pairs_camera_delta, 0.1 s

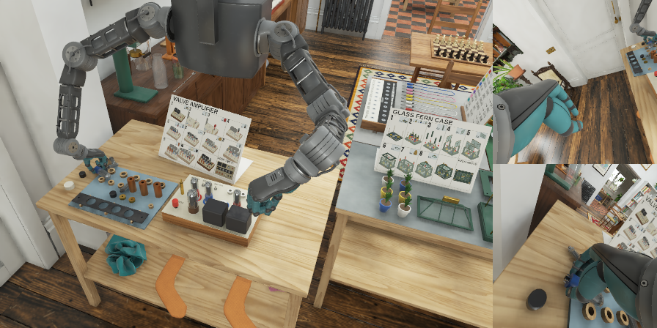R -668 22 1655, -2 78 63, 57 -51 64, 25, tips 15 27 124, 23 67 125, 6 67 125, -10 41 62. L 37 114 884, -8 77 63, 98 -5 19, 4, tips 15 -33 124, 16 -61 125, 7 -43 74, -10 -40 66. Base. Camera 1936, 3 -77 -63

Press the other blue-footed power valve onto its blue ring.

R: position x=+0 y=+0 z=+0 grip=-15 thumb thumb_x=+5 thumb_y=+39 thumb_z=-18 index index_x=-2 index_y=-21 index_z=-7 middle middle_x=-1 middle_y=-20 middle_z=-9 ring ring_x=+0 ring_y=+0 ring_z=-3 | L: position x=+0 y=+0 z=+0 grip=+1 thumb thumb_x=+0 thumb_y=+0 thumb_z=+0 index index_x=-1 index_y=+1 index_z=+0 middle middle_x=+0 middle_y=+0 middle_z=+0 ring ring_x=+0 ring_y=+0 ring_z=+0 | base forward=+0 left=+0 turn_left=+0.0
